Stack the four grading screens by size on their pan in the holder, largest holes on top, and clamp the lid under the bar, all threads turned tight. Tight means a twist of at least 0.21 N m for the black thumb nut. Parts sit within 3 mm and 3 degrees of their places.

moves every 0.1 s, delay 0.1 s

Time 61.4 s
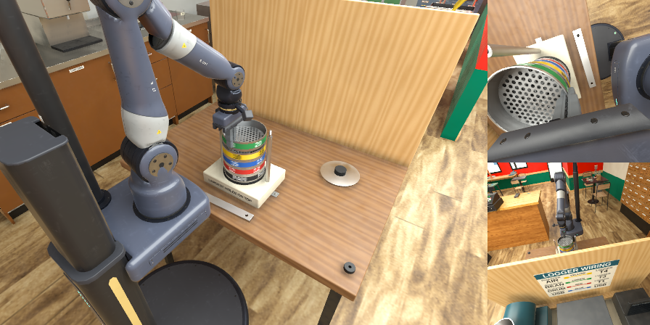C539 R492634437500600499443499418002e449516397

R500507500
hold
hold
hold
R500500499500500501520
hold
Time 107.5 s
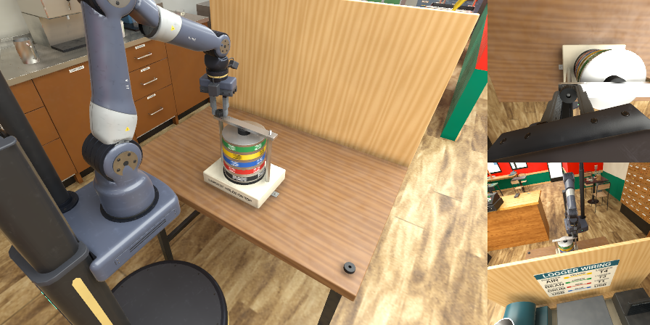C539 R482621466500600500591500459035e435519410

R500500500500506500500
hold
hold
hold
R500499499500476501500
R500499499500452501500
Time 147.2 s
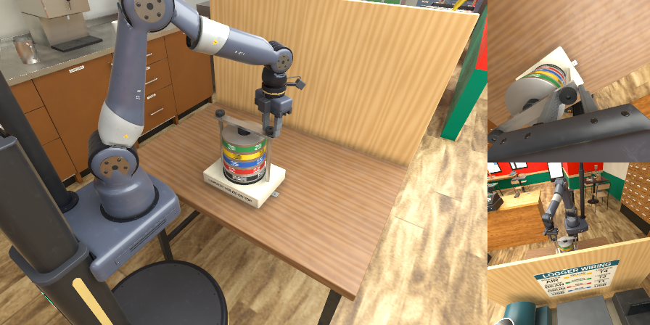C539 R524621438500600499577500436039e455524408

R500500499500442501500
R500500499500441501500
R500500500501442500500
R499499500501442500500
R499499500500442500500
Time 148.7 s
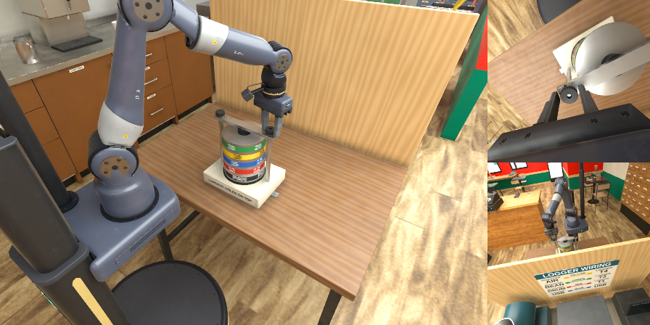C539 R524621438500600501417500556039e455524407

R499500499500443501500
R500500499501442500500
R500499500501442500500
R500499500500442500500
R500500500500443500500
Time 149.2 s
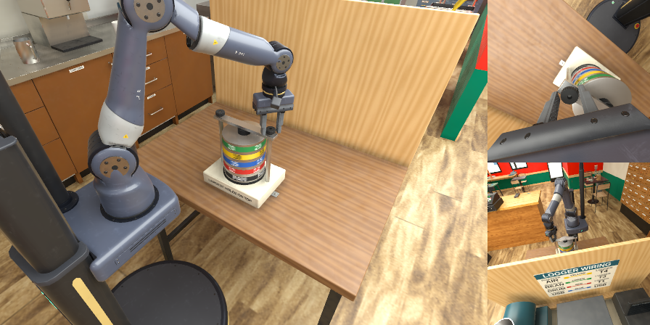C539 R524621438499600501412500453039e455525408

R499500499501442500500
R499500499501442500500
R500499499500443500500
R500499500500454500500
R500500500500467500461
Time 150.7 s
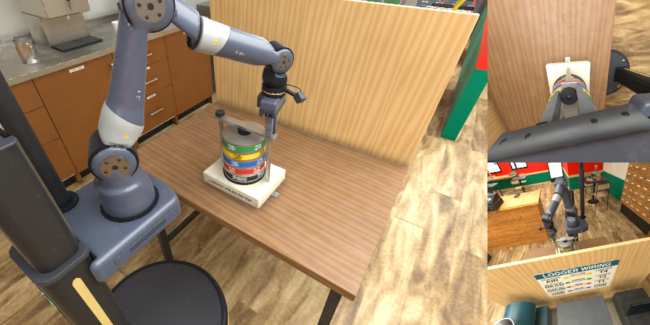C539 R524621437499600500444500417031e455525407

R500499500499558500500
R500499501499558500500
R500499501499557500500
R500499501499557500500
R501499501500558500500
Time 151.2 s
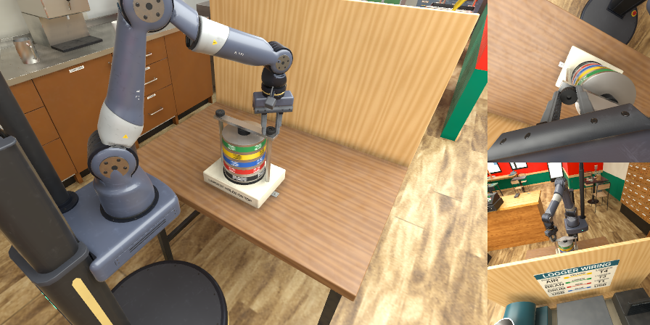C539 R524621437500600501401500510031e455524407

R501500501500558499500
R502500501499558499500
R502500501500558500500
R502500501500558499500
R502500501499559499500
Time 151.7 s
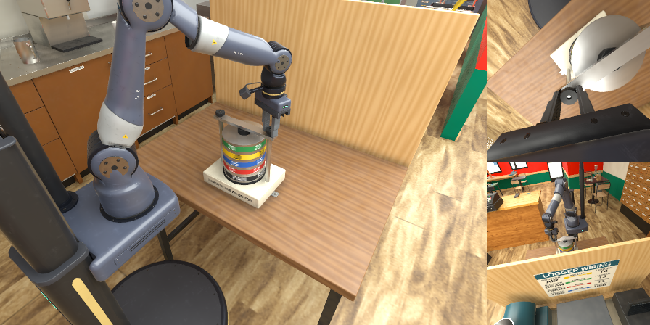C539 R523621438500600501462499593031e455524407

R503500500499558499500
R503500500499558499500
R503500499499558499500
R503500499499557499500
R502500499498558500500
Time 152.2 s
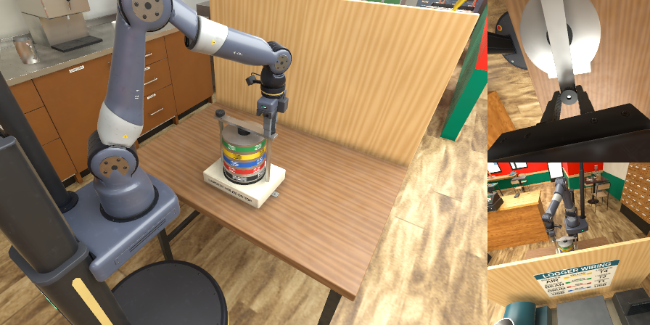C539 R523621438500600501564499577031e455524407

R502500498498558500500
R502500498498558500500
R502500498499557500500
R501500498499558500500
R501500498499558500500
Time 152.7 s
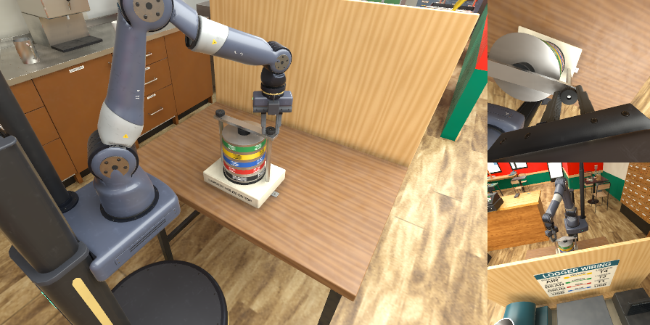C539 R524621438500600500598500480031e455524408

R501500498499557500500
R500499498499545500500
R500499498499532501514
R500499498499518501508
hold
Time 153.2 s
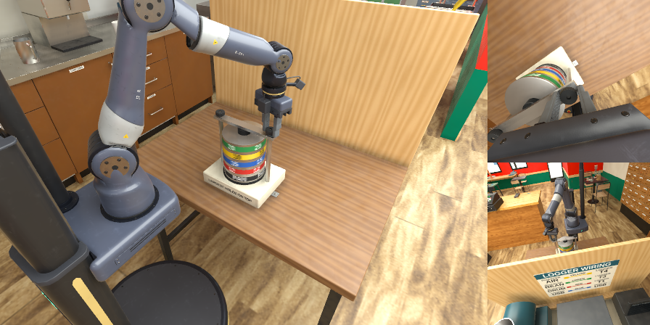C539 R524621438499600500560500420039e455525408

hold
hold
hold
R500500500500476500500
R500500500500452500500
R499500500501443500500
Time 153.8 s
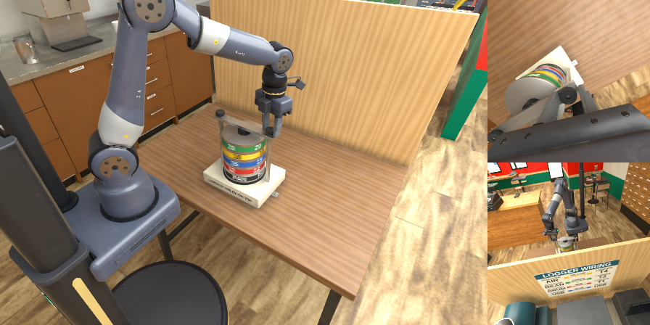C539 R524621438499600499577500436039e455525408

R499500499501442500500
R500499499500442500500
R500499499500442500500
R499500500500443500500
R499500499501442500500
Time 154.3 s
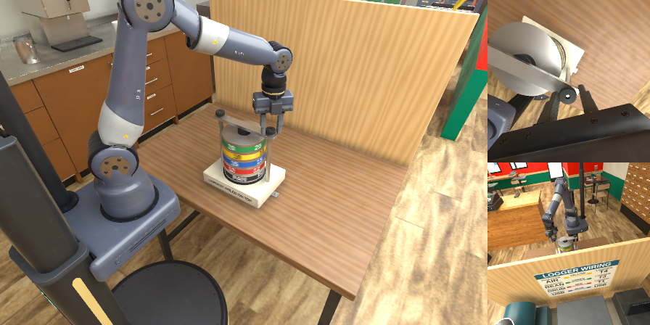C539 R524621438501600499593500538039e455524408

R500499500500442501500
R500499499500443501500
R499500500500442500500
R499500499501442500500
R500500500501442500500
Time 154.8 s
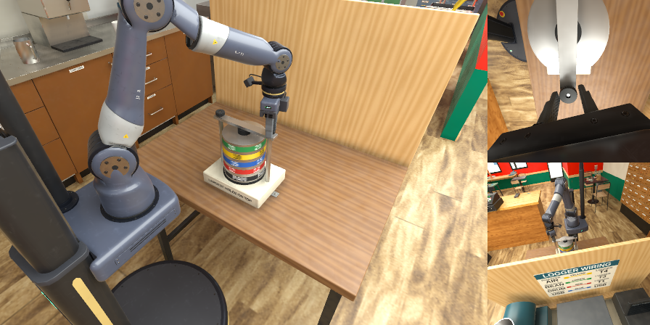C539 R524621438501600500510500599039e455524407

R500500500500443500500
R499499500500442500500
R499499500500442501500
R500499499500442500500
R500500499500443500500
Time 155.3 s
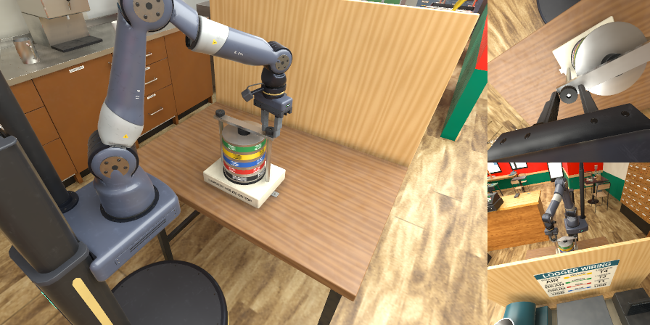C539 R524621438500600501412500547039e455524407

R499500499500442500500
R499500500500442500500
R500499500501443500500
R500499500500443501500
R500500499500442500500
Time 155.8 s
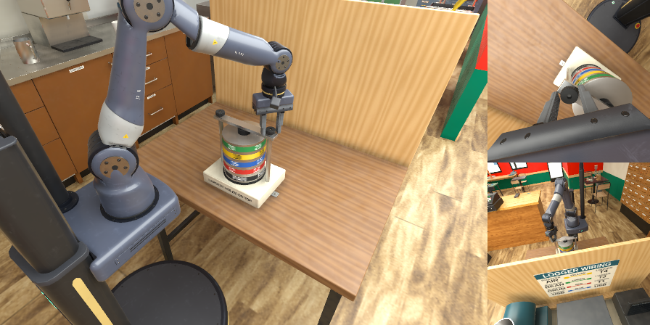C539 R524621438499600500417500444039e455525408

R500500500501442500500
R499499499501443500500
R499500499500444500500
R500500500500454500500
R500500500500467500461
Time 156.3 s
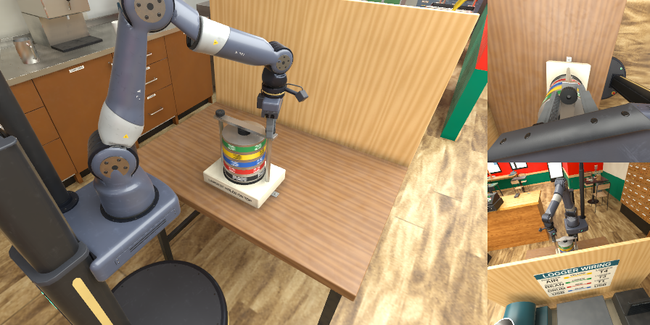C539 R524621438499600500496500400039e455525408

R500499499500482500500
hold
hold
hold
hold
R499499499500524500500
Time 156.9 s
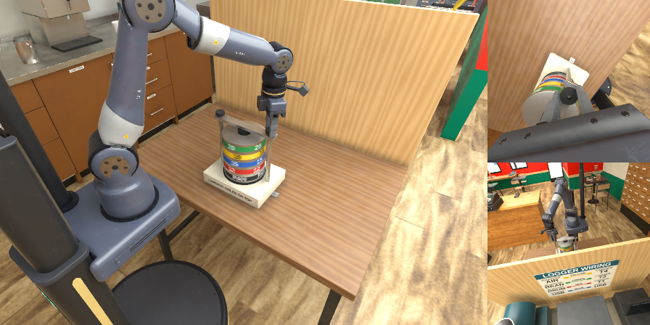C539 R524621438499600499519500402031e455525408

R499499499500548500500
R499499500500558500500
R499499500500558500500
R500499500499557500500
R500499500499558500500
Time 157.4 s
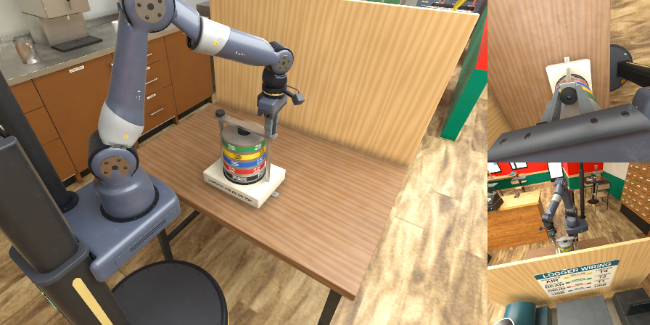C539 R524621437499600501436500423031e455525407

R500499501499559500500
R500499501499558500500
R501499501499558500500
R501499501499558500500
R501499501499558500500
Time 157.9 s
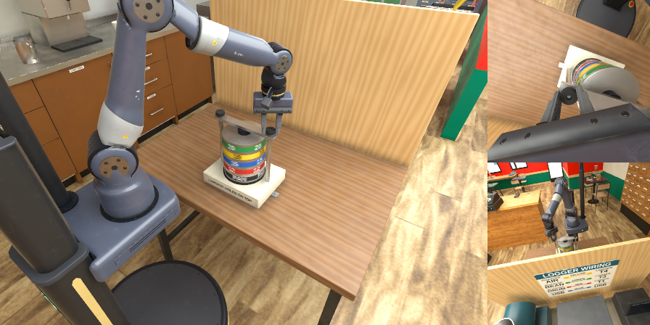C539 R523621437500600501402500521031e455524407

R501499501499558500500
R502499501500558499500
R502499501500558499500
R502499500499558499500
R502499500499558499500
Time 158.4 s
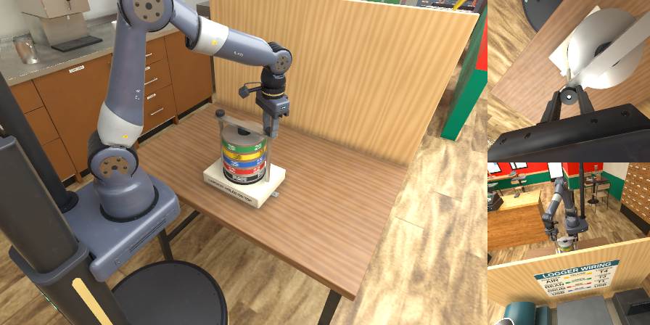C539 R523621438500600501472499596031e455524407

R503499500499558499500
R503499499499558499500
R503499499499558499500
R502499499498558500500
R502499499498558500500
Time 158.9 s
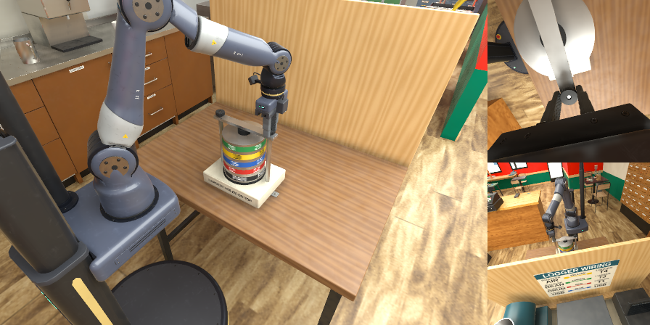C539 R523622438500600501572499570031e455524407

R502499498498558500500
R502499498499558500500
R501499498499558500500
R501499498499558500500
R501499498499556500500
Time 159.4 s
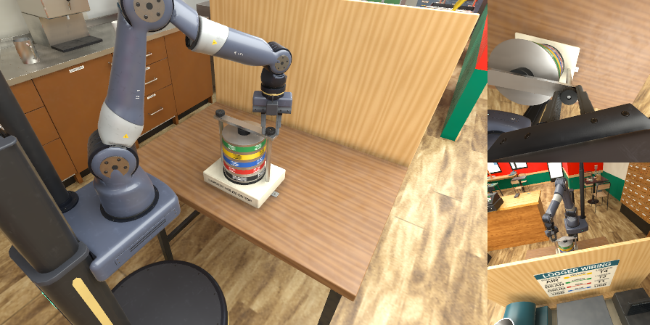C539 R524622438500600500595500470031e455525408

R500499498499546501500
R500499498499533501514
R500499498499518500508
hold
hold
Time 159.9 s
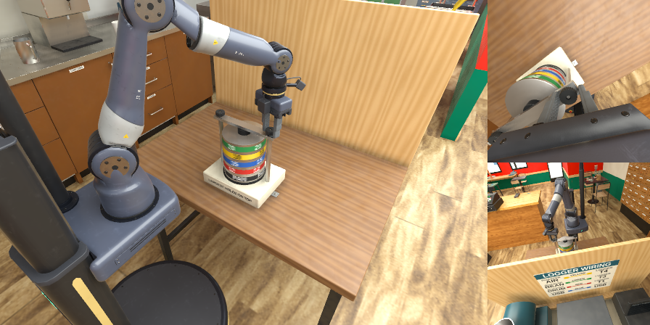C539 R524621438500600500559500419039e455525408

hold
hold
R500500500500477501500
R500500500500454501500
R500500500501445500500
R499499499501445500500
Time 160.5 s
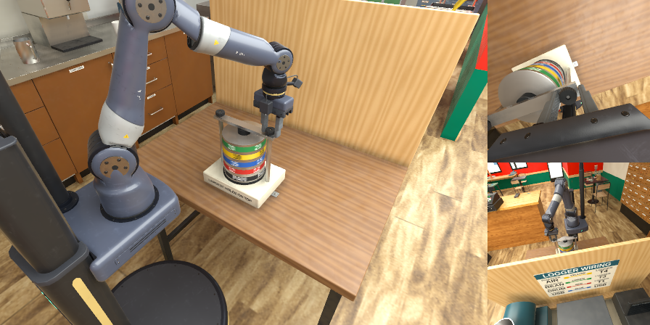C539 R524622438500600499588500452039e455525408

R499499499500445500500
R499500500500444500500
R500500500500444500500
R500499499501444500500
R500499499501444501500
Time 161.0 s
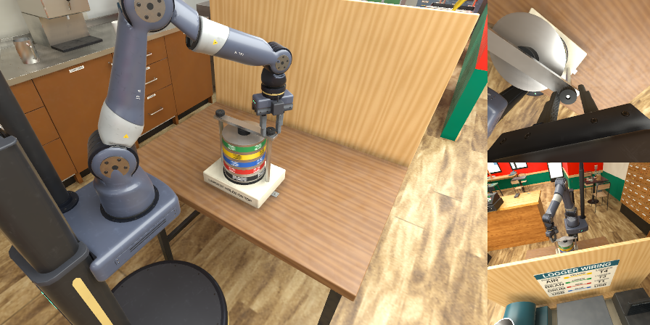C539 R524622438501600499586500551039e455525408

R499500499500445501500
R499500500500445500500
R499499500500444500500
R500499500500445500500
R500500500501445500500
